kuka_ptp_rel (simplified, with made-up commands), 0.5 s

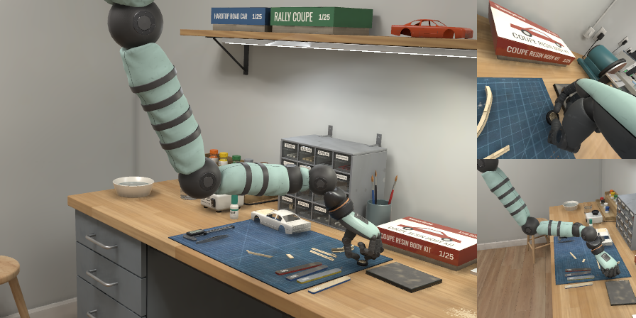R joints 13 18 75 40 -56 -3, 523 -229 14, 0 0 -100, 64 -77 0, 3, tips 16 32 108, 22 58 109, 5 44 74, -11 40 66, -27 37 60. Torso joints 481. Base. Camera -735 -1189 581, 64 74 -20, 76 -65 3

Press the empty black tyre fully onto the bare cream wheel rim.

PTP_REL {A1 0.24, A2 -0.42, A3 -1.42, A4 -1.86, A5 1.40, A6 1.98}
GRIP(1.2)
SET_thumb({thumb_x -1.1, thumb_y 0.5, thumb_z 1.0})
SET_index({index_x -0.2, index_y 2.1, index_z 1.4})
SET_ring({ring_x 0.0, ring_y -0.2, ring_z 1.1})
SET_little({little_x -0.4, little_y -0.1, little_z 0.0})
